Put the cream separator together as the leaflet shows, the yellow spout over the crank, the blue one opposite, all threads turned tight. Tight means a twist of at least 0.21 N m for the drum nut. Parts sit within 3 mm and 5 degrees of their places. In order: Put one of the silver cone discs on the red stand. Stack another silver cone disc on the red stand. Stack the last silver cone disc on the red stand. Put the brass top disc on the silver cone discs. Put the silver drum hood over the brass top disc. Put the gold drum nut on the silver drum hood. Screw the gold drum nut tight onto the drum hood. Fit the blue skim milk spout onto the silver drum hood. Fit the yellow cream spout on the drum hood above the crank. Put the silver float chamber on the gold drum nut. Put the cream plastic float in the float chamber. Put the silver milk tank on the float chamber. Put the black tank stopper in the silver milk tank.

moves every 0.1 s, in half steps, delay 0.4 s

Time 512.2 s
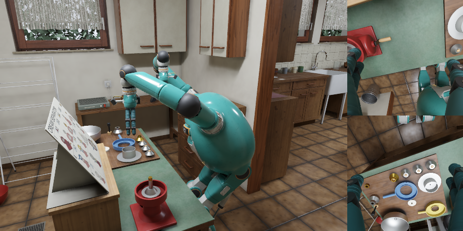C519 R481586598500600500510500400126t500425646i512574647m488574647e473550668 L451594491500600500489500599126t500575645i512426647m488426647e511562456

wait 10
R502494499e483510490 L501492502e492510496
R503478500e461518477 L501476502e478518491
R503462500500500503500e455512469 L502462499501500502500e474512492
R500454500e465502469 L502454499e482492496
R500458500500500500500e473498473 L501458502e492474503
R498472501500500497500e481498481 L498474501e498470504
R496492501 L496496501500500497500
R496504498
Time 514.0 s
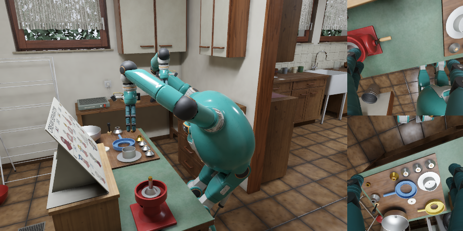C519 R482580598498600500510500400126t500425646i512574647m488574647e465552663 L451588491499600500488500599126t500575645i512426647m488426647e507563455

R499504498502500499500
hold
R501498502 L502498499
hold
B499503504
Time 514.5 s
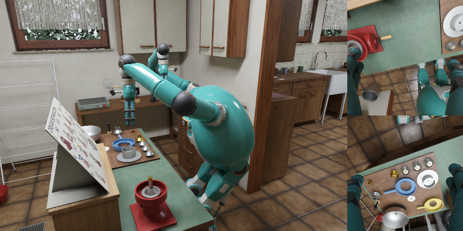C519 R481576598500600500510500400126t500425646i512574647m488574647e462553660 L451584491501600500488500599126t500575645i512426647m488426647e506559456

B498508512
B497513521
B496518529
B494523536
B492528542
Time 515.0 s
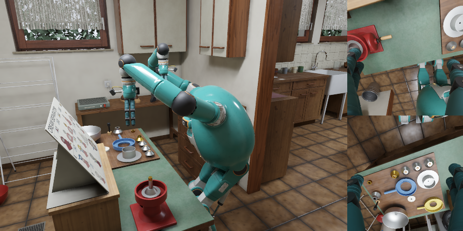C519 R481575598500600500510500401126t500425646i512574647m488574647e462553659 L451584491500600500488500599126t500575645i512426647m488426647e507559455

B491531547
B491533552
B491535555
B490536556
B490536556
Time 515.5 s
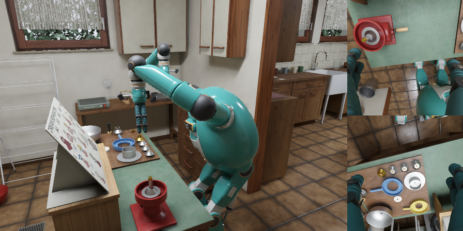C519 R484575579500600500521500402126t500425646i512574647m488574647e458553638 L466584469500600500477500597126t500575645i512426647m488426647e526559440

B490535555
B490533552
B491531549
B492528544
B494524538
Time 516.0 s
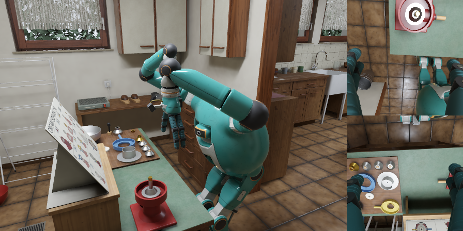C519 R494575546500600500541500409126t500425646i512574647m488574647e457553599 L500584435500600500457500590126t500575645i512426647m488426647e564559419

B495519531
B496514523
B498509514
B499504506
hold
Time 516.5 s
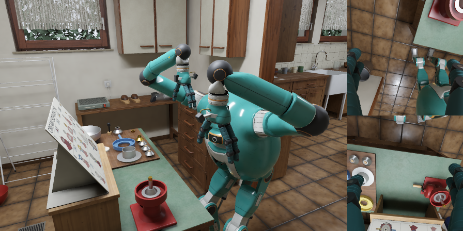C519 R509575520500600500556501417126t500425646i512574647m488574647e462553566 L534584412500600501442499581126t500575645i512426647m488426647e599559407

hold
hold
hold
hold
hold
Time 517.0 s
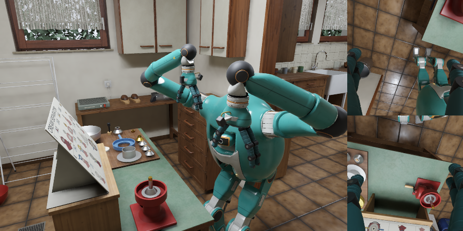C519 R513575514500600500560500420126t500425646i512574647m488574647e465553557 L543584407500600501438500579126t500575645i512426647m488426647e609559406

hold
R492508503500502500500t500507500i500493500m500493500e497498520 L509500498500498500500
R483518507500506500500t500512500i500488500m500488500e494496539 L520500493500494500500
R474528512500508500500t500511500i500489500m500489500e492500553 L530500490500490500500
R466538515498512501500t500509499i500490499m500490499e490504564 L535500490500490500500
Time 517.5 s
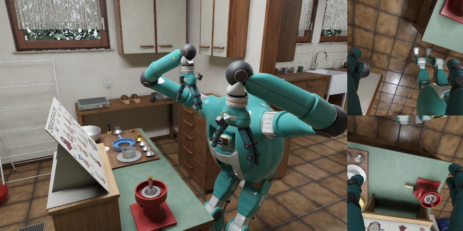C519 R513575514500600500560500420126t500425646i512574647m488574647e464553557 L543584407500600500438500579126t500575645i512426647m488426647e609559406

R457548519500516500500t500507500i500489500m500489500e492508573 L530500490500492500500
R451554524499520498500t500506500i500489500m500489500e492516578 L521498492500494500500
R444564529499526498500t500506500i500488500m500488500e490532577 L512502496
R441568531500530500500t500506500i500489498m500489498e491538576
R440572534500532500500t500507500i500489494m500489494 Le502494503
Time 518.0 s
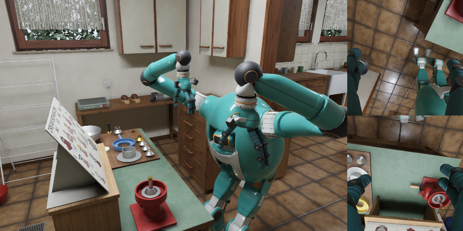C519 R507583517500600500554500416104t500439646i512559647m488559647e463553567 L550584405500600500433500574126t500575645i512426647m488426647e614560406

R441572538500532500500t500508500i500491493m500491493
R442572540500534500500t500509498i500494493m500494493 L500498500
R445574540498536501500t500509495i500497495m500497495
R448574543498536501500t500509491
R450572547500536500500t500504499i500498499m500498499
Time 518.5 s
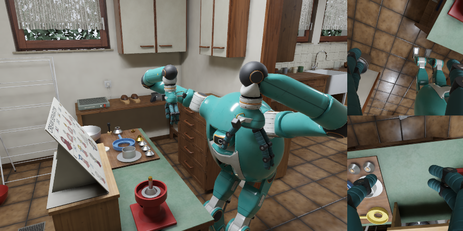C519 R491601526501600500530500405076t500448646i512541643m488541643e461561589 L552584404500600501432500573126t500575645i512426647m488426647e617560406

R450572550500536500500t500506504i500494499m500494499
R452572550500534500500t500501499i500501500m500501500
R456572552501530502500t500503498i500499500m500499500
R459570552501528502500t500506495i500497499m500497499
R462564550500524500500t500500496i500502500m500502500
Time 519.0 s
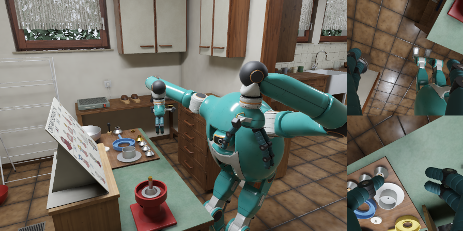C519 R477621538501600500497500400060t500460641i512536637m488536637e466569610 L552584404500600501432500573126t500575645i512426647m488426647e617560406

R467558546498522501500
R475548541498516501500
R480538534500512500500t500498499
R486528525
R490520517501504502500
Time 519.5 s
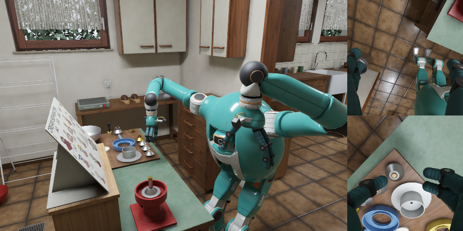C519 R466640552500600500471500404052t500465638i512534637m488534637e475570624 L552584404500600501432500573126t500575645i512426647m488426647e617560406

R494510509
R497504502500500500500
R500500500
hold
R500502500
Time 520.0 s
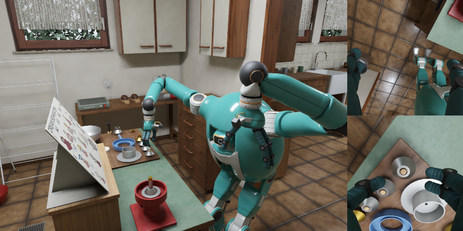C519 R462648559500600500463500407058t500462636i512537637m488537637e480569628 L552584404500600500432500573126t500575645i512426647m488426647e617560406

R497512502
R494524505
R492536506
R494546505
R497552502
R498550501
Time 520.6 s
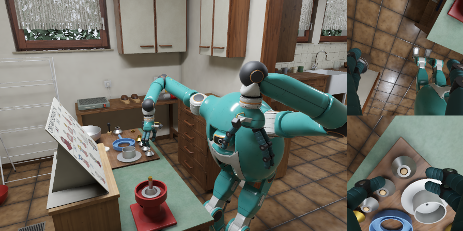C519 R461649560500600500463500407058t500462636i512537637m488537637e480569629 L552584404500600500432500573126t500575645i512426647m488426647e617560406

R500540500
R500528500
R500514500
hold
R500500500
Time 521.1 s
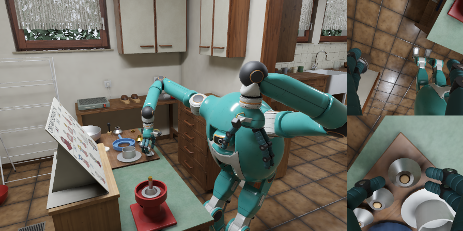C519 R460661561500600500463500407058t500462636i512537637m488537637e477572626 L552584404500600500432500573126t500575645i512426647m488426647e617560406

hold
Rt500502497i500496494m500496494
R500502500t500512493i500488493m500488493
R498504501
R498504501i500491498m500495499
Rt500498503i500501500m500499500
R500504500t500501503i500498500m500497500
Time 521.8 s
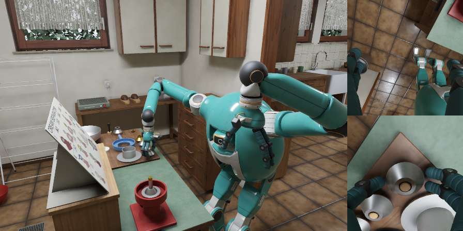C519 R460665561500600500463500407056t500462636i512536636m488536636e476574626 L552584404500600500432500573126t500575645i512426647m488426647e617560406

Rt500505501i500496498m500495498
Rt500504501i500497499m500497499
Rt500502499i500498498m500498498
Rt500501499i500499498
hold
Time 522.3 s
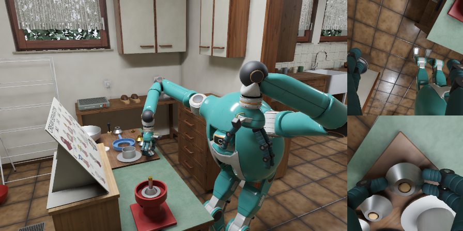C519 R460666561500600500463500407047t500467633i512530632m488531632e476574626 L552584404500600500432500573126t500575645i512426647m488426647e617560406

Ri500499499
R500500500
R501498502
R498496501t500503499i500498500m500497500
R498490501t500503498
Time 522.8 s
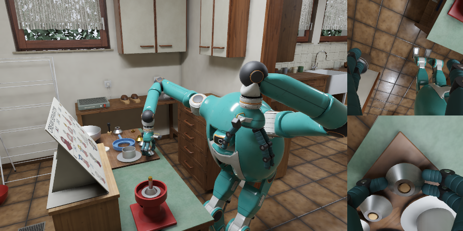C519 R460666561500600500463500407047t500467633i512530630m488531631e475574625 L552584404500600500432500573126t500575645i512426647m488426647e617560406

R500478500
R500466497t500503497i500497499
R503456483500502500500t500503498
R506448464500506500500
R509444434500512500500
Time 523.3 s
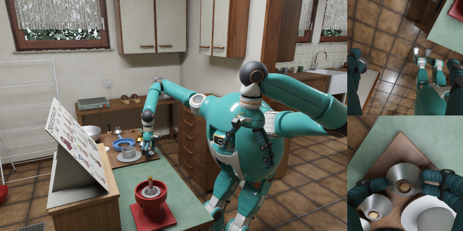C519 R460665561500600500463500407047t500467632i512530631m488531631e476573626 L552584404500600500432500573126t500575645i512426647m488426647e617560406

R511444410502516499500
R513446393502520499500e435518419
R515446385500522500500
R514446381500524500500
R515450382499526498500
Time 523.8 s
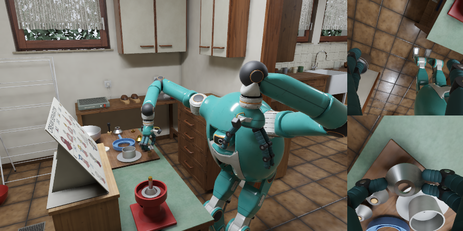C519 R461653553499600500459500409047t500467631i512530631m488531631e474573623 L552584404500600500432500573126t500575645i512426647m488426647e617560406

R515448382500528500500
R515448382500528500500
R516452379500528500500e488488375
R516454379500528500500e500480376
R514458378500528500500e512480377
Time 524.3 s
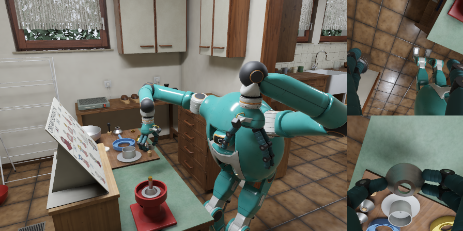C519 R464638522500600500440500420047t500467631i512530631m488531631e458577596 L552584404500600500432500573126t500575645i512426647m488426647e618559406

R515464375498526501500
R515474375498526501500
R516482374498524501500
R515490375498522501500
R514500381498520501500
